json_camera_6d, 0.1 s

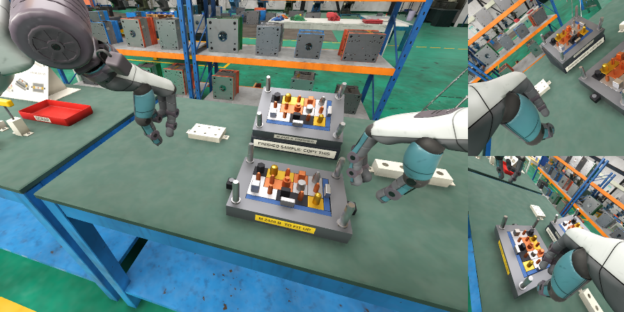R 246 48 378, -2 76 65, -43 -59 68, 24, tips 21 36 154, 34 80 155, 9 80 155. L -162 -52 487, 0 79 61, -44 55 -71, 6, tips 21 -39 153, 23 -78 155, 9 -54 92. Base. Camera 427, 0 -79 -61
{"right": {"position": [0.246, 0.048, 0.378], "rotation": [-0.904, 0.260, -0.340, -0.428, -0.593, 0.682], "gripper": 0.024, "thumb": [0.021, 0.036, 0.154], "index": [0.034, 0.080, 0.155], "middle": [0.009, 0.080, 0.155]}, "left": {"position": [-0.162, -0.052, 0.487], "rotation": [0.900, 0.267, -0.346, -0.437, 0.548, -0.714], "gripper": 0.006, "thumb": [0.021, -0.039, 0.153], "index": [0.023, -0.078, 0.155], "middle": [0.009, -0.054, 0.092]}, "base": [0.000, 0.000, 0.000]}

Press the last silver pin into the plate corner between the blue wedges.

{"right": {"position": [0.292, 0.034, 0.362], "rotation": [-0.957, 0.177, -0.230, -0.290, -0.611, 0.737], "gripper": 0.023, "thumb": [0.021, 0.035, 0.154], "index": [0.034, 0.080, 0.155], "middle": [0.009, 0.080, 0.155]}, "left": {"position": [-0.161, -0.051, 0.487], "rotation": [0.900, 0.268, -0.345, -0.437, 0.548, -0.714], "gripper": 0.006, "thumb": [0.021, -0.038, 0.153], "index": [0.023, -0.077, 0.155], "middle": [0.008, -0.054, 0.093]}, "base": [0.000, 0.000, 0.000]}
